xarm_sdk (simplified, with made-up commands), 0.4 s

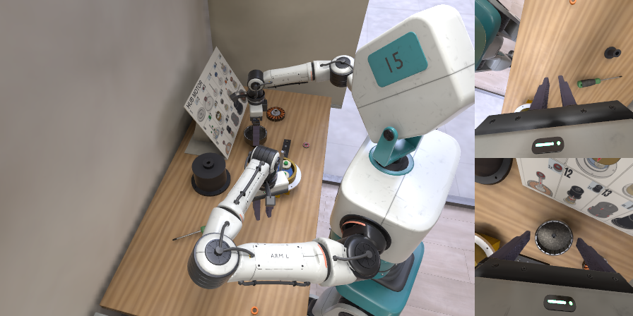R 599 -226 65, 0 0 -100, 58 -82 0, 122. L 330 150 162, 0 0 -100, 64 77 0, 25. Base. Camera 54 625 1052, 40 -52 -75, -82 -57 -4
right.set_servo_cartesian([599.0, -225.7, 65.3, 179.9, -0.2, 35.2])
right.set_gripper_position(810)
left.set_servo_cartesian([329.6, 149.7, 161.6, -179.8, 0.2, 140.5])
left.set_gripper_position(165)
base.move(0.0, 0.0, 0.0)

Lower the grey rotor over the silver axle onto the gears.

right.set_servo_cartesian([598.8, -225.3, 48.7, 179.9, -0.2, 35.2])
left.set_servo_cartesian([329.4, 149.6, 161.5, -179.8, 0.2, 140.5])
